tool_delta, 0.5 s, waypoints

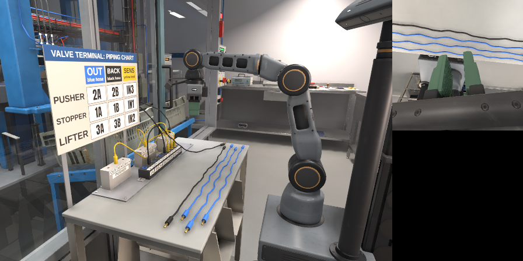R -5 167 909, -1 100 0, 2 0 100, 19. Base. Camera 408, 0 26 97, 100 -1 0

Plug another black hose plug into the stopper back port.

R441632515492450464500 B500500500
